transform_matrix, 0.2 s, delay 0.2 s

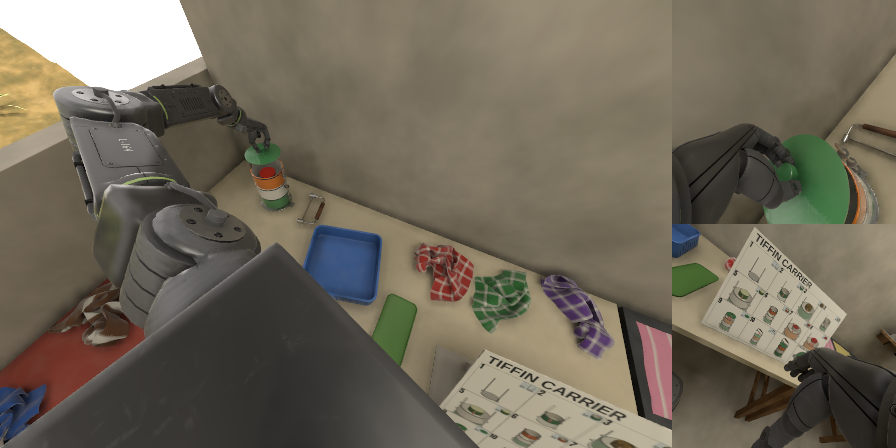R 59 -399 988, 0 0 -100, 100 0 0, 81, tips 13 -10 103, 18 89 104, 3 90 105, -11 90 102, -24 88 86. L 381 691 1064, -7 0 -100, -99 -14 7, 15, tips 14 -24 104, 20 -51 105, 6 -52 105, -9 -36 47, -18 -35 43. Base. Head 45 55. Camera 102 52 1543, 40 40 -82, 71 -71 0
right matrix: 0.000 1.000 -0.001 0.059 1.000 0.000 -0.001 -0.399 -0.001 -0.001 -1.000 0.988; gripper: 0.081; thumb: 0.013 -0.010 0.103; index: 0.018 0.089 0.104; middle: 0.003 0.090 0.105; ring: -0.011 0.090 0.102; little: -0.024 0.088 0.086
left matrix: 0.135 -0.988 -0.070 0.381 -0.991 -0.136 -0.002 0.691 -0.008 0.070 -0.998 1.064; gripper: 0.015; thumb: 0.014 -0.024 0.104; index: 0.020 -0.051 0.105; middle: 0.006 -0.052 0.105; ring: -0.009 -0.036 0.047; little: -0.018 -0.035 0.043
base: 0.000 0.000 0.000
head: 0.786 0.962

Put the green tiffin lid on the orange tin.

right matrix: 0.000 1.000 -0.002 0.059 1.000 0.000 0.001 -0.399 0.001 -0.002 -1.000 0.988
left matrix: 0.136 -0.989 -0.052 0.380 -0.990 -0.137 0.016 0.693 -0.023 0.049 -0.999 1.039; gripper: 0.000; thumb: 0.014 -0.047 0.096; index: 0.018 -0.041 0.101; middle: 0.005 -0.041 0.100; little: -0.018 -0.035 0.042
head: 0.784 0.961
